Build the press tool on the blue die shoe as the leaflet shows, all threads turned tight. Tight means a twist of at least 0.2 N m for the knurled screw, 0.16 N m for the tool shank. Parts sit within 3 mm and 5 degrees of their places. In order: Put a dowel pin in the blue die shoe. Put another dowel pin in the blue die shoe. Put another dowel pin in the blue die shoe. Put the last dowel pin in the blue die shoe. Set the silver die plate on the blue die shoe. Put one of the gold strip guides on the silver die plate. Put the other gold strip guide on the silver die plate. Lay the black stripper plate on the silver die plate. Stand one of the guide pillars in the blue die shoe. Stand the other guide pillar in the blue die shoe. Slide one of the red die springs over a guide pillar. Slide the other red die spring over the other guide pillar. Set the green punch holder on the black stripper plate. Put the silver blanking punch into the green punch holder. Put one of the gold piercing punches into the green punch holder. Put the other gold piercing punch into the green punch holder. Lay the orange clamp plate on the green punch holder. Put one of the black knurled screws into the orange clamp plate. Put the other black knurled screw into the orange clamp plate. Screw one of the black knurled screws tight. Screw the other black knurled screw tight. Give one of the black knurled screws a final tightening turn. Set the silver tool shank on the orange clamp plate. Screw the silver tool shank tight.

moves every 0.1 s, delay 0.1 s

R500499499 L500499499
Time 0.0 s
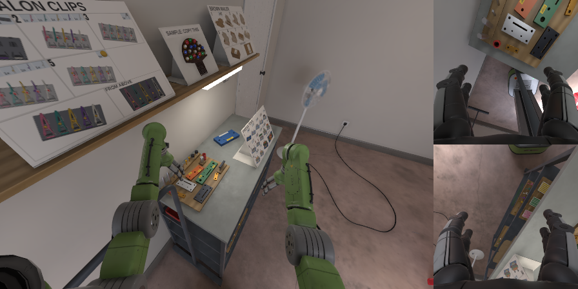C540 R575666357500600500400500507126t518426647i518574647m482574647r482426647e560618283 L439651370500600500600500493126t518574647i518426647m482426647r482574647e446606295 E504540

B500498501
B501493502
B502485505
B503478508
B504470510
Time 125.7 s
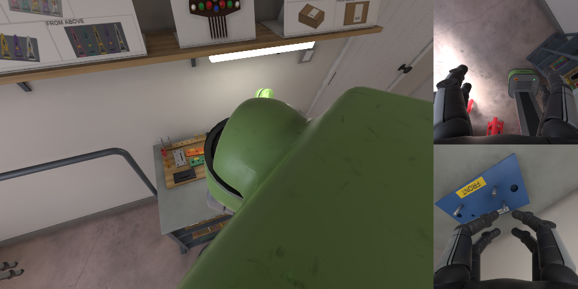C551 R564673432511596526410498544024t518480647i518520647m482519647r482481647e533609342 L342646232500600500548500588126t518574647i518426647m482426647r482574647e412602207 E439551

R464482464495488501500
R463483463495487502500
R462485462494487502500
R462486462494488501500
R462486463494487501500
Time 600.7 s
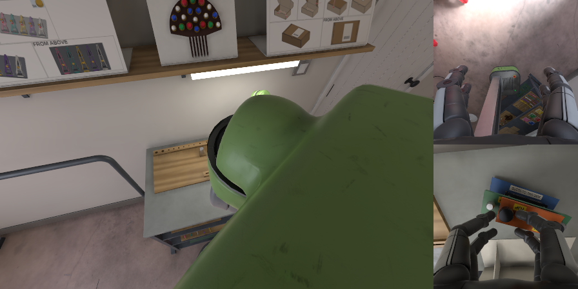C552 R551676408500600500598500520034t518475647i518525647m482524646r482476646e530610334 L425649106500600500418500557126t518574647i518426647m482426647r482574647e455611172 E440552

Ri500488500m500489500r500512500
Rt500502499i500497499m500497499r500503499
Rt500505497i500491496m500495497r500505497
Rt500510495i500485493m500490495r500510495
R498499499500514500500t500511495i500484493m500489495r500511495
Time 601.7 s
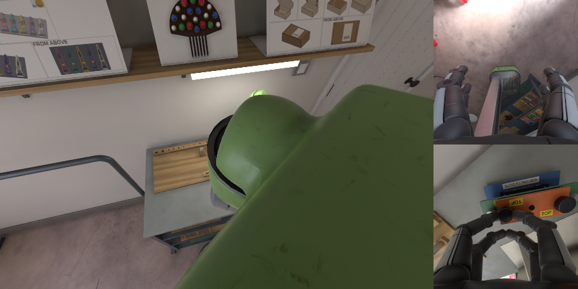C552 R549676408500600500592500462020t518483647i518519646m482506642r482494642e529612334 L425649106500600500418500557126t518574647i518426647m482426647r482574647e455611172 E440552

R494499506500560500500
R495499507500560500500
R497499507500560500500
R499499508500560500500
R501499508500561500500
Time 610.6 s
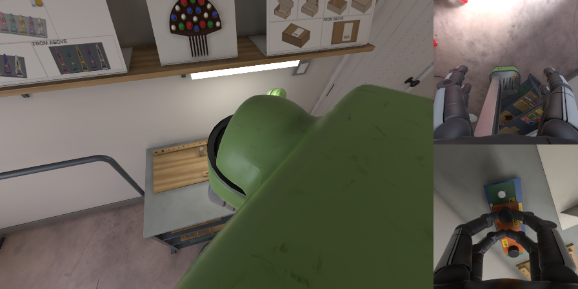C552 R571675411500600499462499407020t518482646i518518646m482506642r482494642e540605341 L425649106500600500418500557126t518574647i518426647m482426647r482574647e455611172 E440552

R507498505500561500500
R508498503500561499500
R508498501500560499500
R509498500500560500500
R509498498501560500500
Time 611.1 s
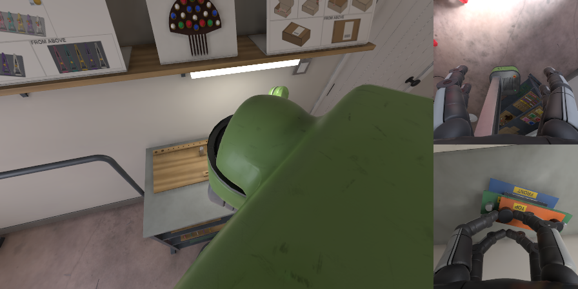C552 R574675414500600499402500483020t518482646i518518646m482506642r482494642e543600345 L425648106500600500418500557126t518574647i518426647m482426647r482574647e455610172 E440552

R508498495500560499500
R507498493500560500500
R505498493500560500500
R504498491500560500500
R502498490500561500500
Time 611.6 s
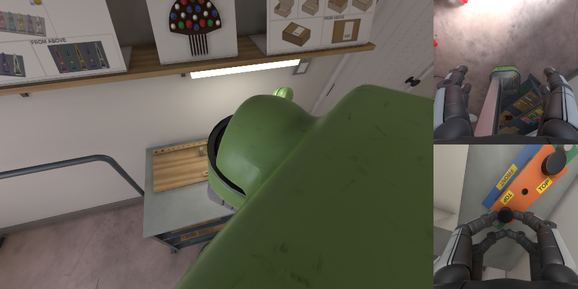C552 R578675412500600500450500587020t518482647i518518646m482506642r482494642e545603343 L425648106500600500418500557126t518574647i518426647m482426647r482574647e455610172 E440552

R500498490500560500500
R498498490500560500500
R496498491500560500500
R496498493500547500500
R498498497500523500500
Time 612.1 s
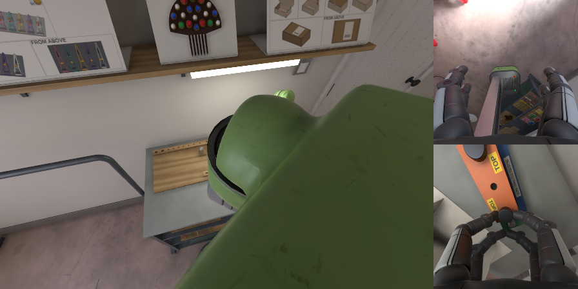C552 R578675407500600500556500583020t518482647i518518646m482506642r482494642e544611338 L425648106500600500418500557126t518574647i518426647m482426647r482574647e455610172 E440552

hold
R500498499
R500498499501500500500
hold
hold
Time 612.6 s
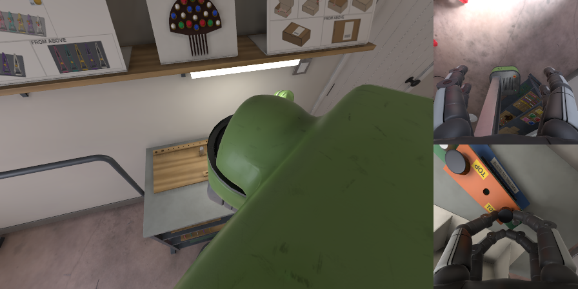C552 R578675406500600500572500570020t518482647i518518646m482506642r482494642e543612337 L425648106500600500418500557126t518574647i518426647m482426647r482574647e455610172 E440552

R500498499500500500500t500506498i500491497m500497499r500503499
Rt500499500i500499500m500499500r500501500
Ri500501500m500501500r500499500
Rt500499500i500502500m500502500r500498500
Rt500499500i500502500m500503500r500498500
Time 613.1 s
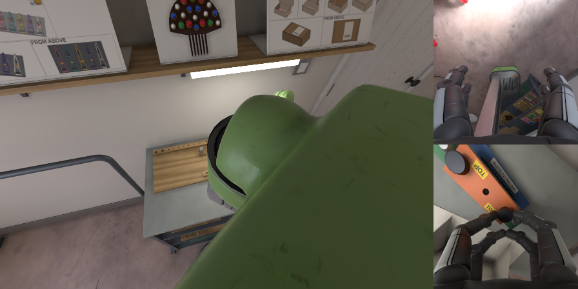C552 R578675407500600500572500570024t518480647i518519646m482508643r482493643e543612337 L425648106500600500418500557126t518574647i518426647m482426647r482574647e455610172 E440552

Rt500498500i500503500m500503500r500497500
Rt500495499i500505500m500511502r500489502
Ri500504500m500512503r500487503
Rt500498500m500512503r500488503
Rr500492502
R501499501500487500500m500505501
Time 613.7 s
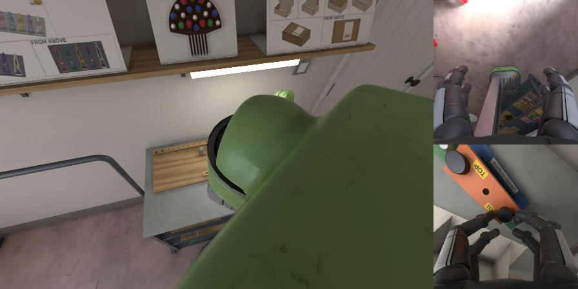C552 R578675407500600500572500570033t518475647i518524647m482521645r482479646e543612337 L425648106500600500418500557126t518574647i518426647m482426647r482574647e455610172 E440552

R503499504500463500500r500497501
R503499506500446500500m500502501
R502499507500441500500
R501499509500440500500
R498499509500440500500
